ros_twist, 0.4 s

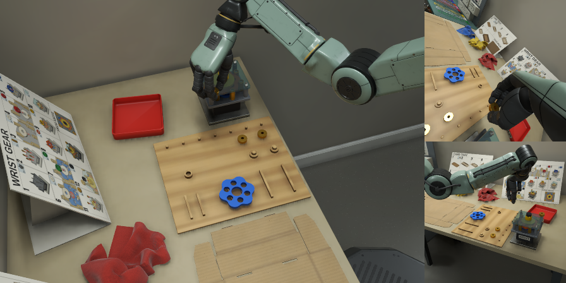R 698 23 1004, 1 0 -100, 19 98 0, 17, tips 18 37 148, 31 72 150, 8 76 150, -13 51 67. Base. Camera 263 716 1786, 34 -53 -77, -85 -52 -2

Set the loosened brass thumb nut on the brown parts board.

twist: {linear: {x: -0.071, y: 0.073, z: -0.028}, angular: {x: 0.00, y: 0.01, z: -0.67}}
gripper: {position: 0.002}
thumb: {thumb_x: 0.000, thumb_y: 0.000, thumb_z: 0.000}
index: {index_x: 0.000, index_y: 0.000, index_z: 0.000}
middle: {middle_x: 0.001, middle_y: -0.003, middle_z: -0.002}
ring: {ring_x: 0.000, ring_y: 0.000, ring_z: 0.000}
cmd_vel: {linear: {x: 0.000, y: 0.000}, angular: {z: 0.000}}
